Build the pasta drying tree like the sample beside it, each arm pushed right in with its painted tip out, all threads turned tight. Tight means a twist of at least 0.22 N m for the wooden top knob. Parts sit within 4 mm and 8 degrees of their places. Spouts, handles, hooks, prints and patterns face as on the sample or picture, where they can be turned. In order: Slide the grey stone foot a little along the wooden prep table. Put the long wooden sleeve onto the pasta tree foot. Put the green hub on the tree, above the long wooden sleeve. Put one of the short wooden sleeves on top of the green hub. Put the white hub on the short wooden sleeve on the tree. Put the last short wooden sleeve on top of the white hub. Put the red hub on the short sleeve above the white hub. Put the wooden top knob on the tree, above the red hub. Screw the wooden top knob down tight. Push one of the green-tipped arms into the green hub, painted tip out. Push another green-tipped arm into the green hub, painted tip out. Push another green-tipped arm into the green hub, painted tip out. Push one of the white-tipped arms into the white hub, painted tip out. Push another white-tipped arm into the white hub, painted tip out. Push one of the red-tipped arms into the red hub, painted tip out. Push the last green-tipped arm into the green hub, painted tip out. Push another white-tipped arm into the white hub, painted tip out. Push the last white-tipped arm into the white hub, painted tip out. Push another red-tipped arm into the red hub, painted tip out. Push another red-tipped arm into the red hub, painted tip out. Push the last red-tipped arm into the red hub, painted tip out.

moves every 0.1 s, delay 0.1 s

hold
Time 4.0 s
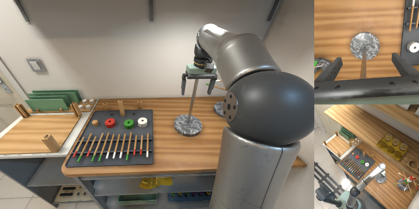C537 R543581375500600500400500497110e535530285 E498537

E494494
E481481
E471471
E474475
hold
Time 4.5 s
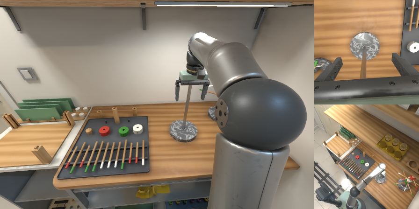C532 R531582377500600500401500489110e531532287 E493532

hold
hold
hold
hold
hold
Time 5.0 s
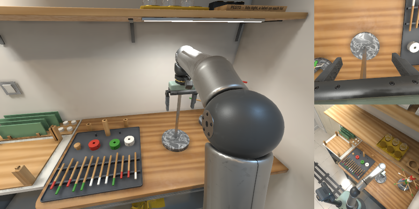C531 R525583378500600500401500485110e529532288 E491530

hold
B500507500
B500522500
B500537500
B500546501
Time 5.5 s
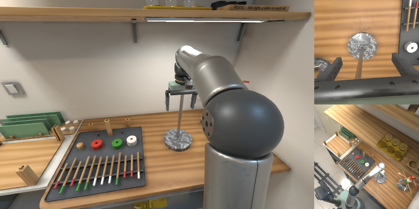C531 R525583378500600500401500485110e530532289 E491530

B500546501
B500537500
B500521500
hold
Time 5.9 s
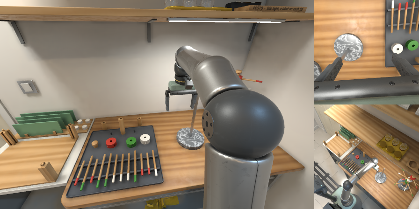C531 R526583378500600500401500485110e529532288 E491530

hold
hold
hold
hold
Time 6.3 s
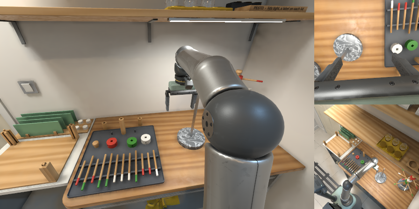C531 R525583378500600500401500485110e529532288 E491530

R490507498501497499500
R481515496502493498460
R480522496504484495460
R484527497506474492460
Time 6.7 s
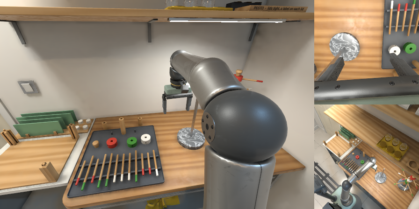C531 R519589377504600504404505472072e527532285 E491530

R490528498507470490468
R496527500506469489500
R502526501505469488500
R504526502504470487500
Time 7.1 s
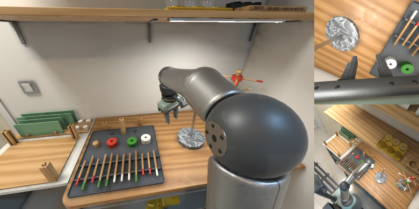C531 R517600377514598516425521437040e527530281 E491530

R508525502503470485500
R511524504502470484500
R514523505501471484500
R515522505501472483500
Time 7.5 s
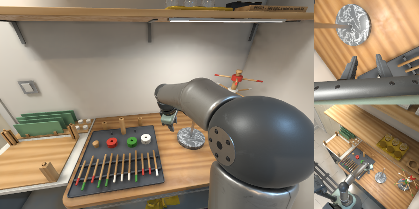C531 R521612379526592529468536412040e527530278 E491530

R517520505500473481500
R518519506499473480500
R519519507498474480500
R519518507497475479500
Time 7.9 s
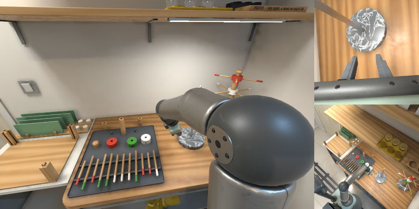C531 R530622382538582543524536410040e527530279 E491530

R520517508496475477500
R521516509496476477500
R523517512495478477500
R524519515495481478500
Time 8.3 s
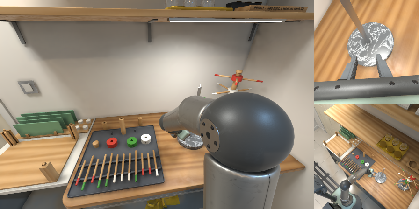C531 R538628385546572552561517423040e526531283 E491530

R522517516497487484500
R517511515499493492500
R510505510500498497500
hold
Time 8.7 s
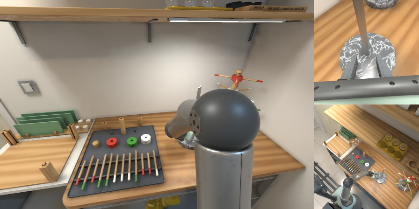C531 R547635392550564557575500434040e525534293 E491530

R500499500500500500500
hold
hold
R506503507
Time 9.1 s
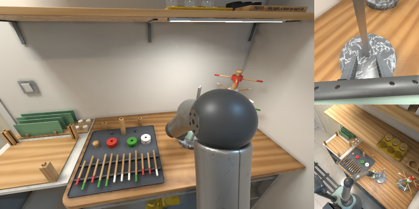C531 R547635392550564557575500434040e525534293 E491530

R513506515500501500500
R515508517
R512507513
R507503508
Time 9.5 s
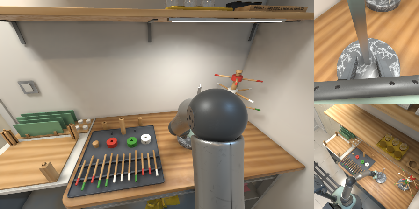C531 R552638398551565557574500433040e525537300 E491530

hold
hold
R500500500500500500460
hold
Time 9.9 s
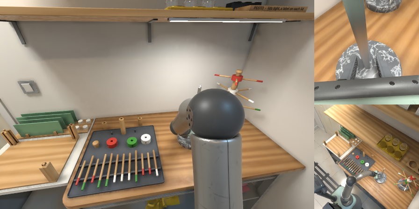C531 R553638399551564557574500433040e525537301 E491530

hold
hold
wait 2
R501500492
R502500484
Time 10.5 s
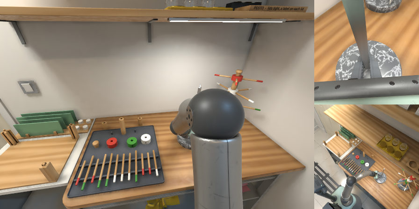C531 R553638399551564557574500433012e525537300 E491530

R504500476500501500500
R505499474
R506499475
R506498476
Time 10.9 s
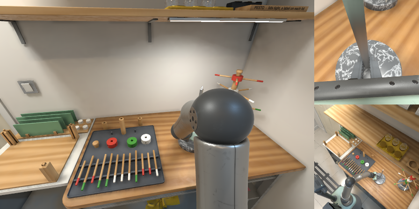C531 R553638391550564558575500434012e526535294 E491530

R506497476
R506497476
R506497477
R505496480
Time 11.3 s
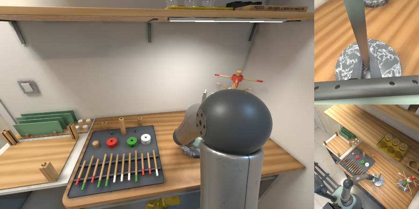C531 R555639383551565557575500434012e527533289 E491530

R504496487
R502496494
hold
hold
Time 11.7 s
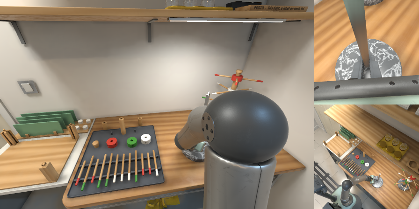C531 R556639378551565557575500433012e528532286 E491530

R501496499501501499528
hold
hold
R499500499500500500500
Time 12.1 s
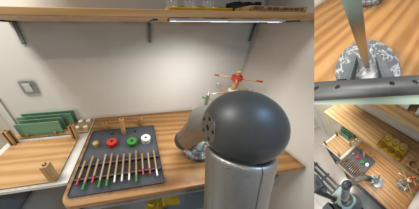C531 R556638378552564557574500433040e528532286 E491530

hold
hold
hold
R493496491
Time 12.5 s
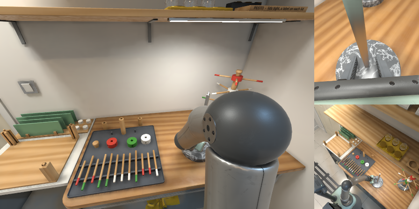C531 R556638378551564557574500433040e528532285 E491530

R484492484
R473488487
R464488496
R452486503
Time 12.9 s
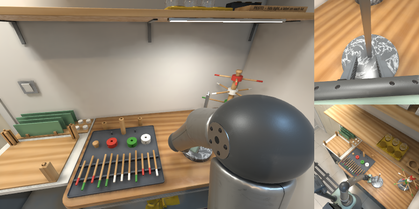C531 R545633373551564557574500433040e527530279 E491530

R442484507500500500511
R438483510
R438483511
R438484513
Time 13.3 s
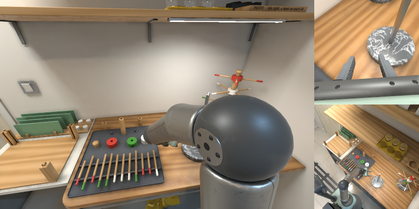C531 R521627376551564557574500433051e523531280 E491530

R438484513500501500500
R438484514
R439485514500501500500
R439485514500502500500
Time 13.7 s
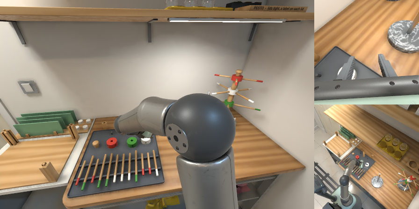C531 R490619383552564556573500432051e511536291 E491530

R438485515500502500500
R439486516500502500500
R439489519
R439496523501501500500
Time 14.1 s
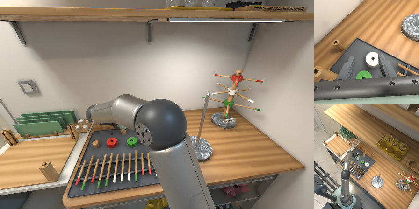C531 R462613390554565553571499429051e496546303 E491530

R443503527501502500500
R453513530
R466522530501501500500
R484525525
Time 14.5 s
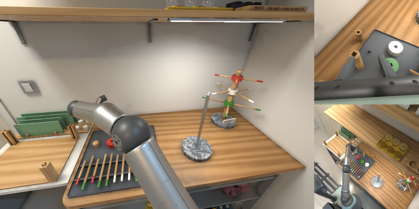C531 R441618402556565552568499427051e478567316 E491530

R498523519
R503512510
hold
R501500500
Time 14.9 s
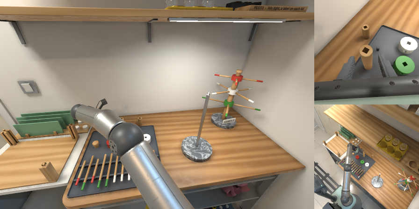C531 R441624407556564552569500427051e476572319 E491530

hold
R501501502
R506509506
R511518510
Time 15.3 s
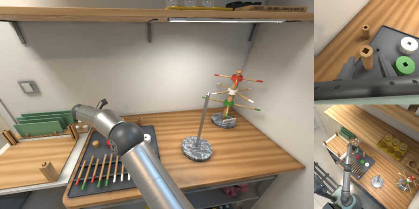C531 R442626408556564553569500427051e477572319 E491530

R512521511
R509518509
R505511505
hold
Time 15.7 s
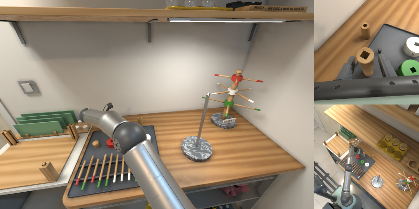C531 R446633412556564553569500427051e478574322 E491530

hold
R500500500500500500460
R500500500500500500460
R500500500500500500460
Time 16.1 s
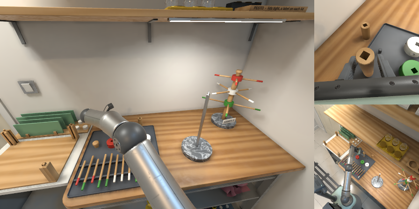C531 R446633412556564553569500427029e478574322 E491530

R500500500500500500490
R500500500500500500490
R500500500500500500490
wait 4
R500499500
R500493500e501493501
R500486500e501485501
R500480500e500479500
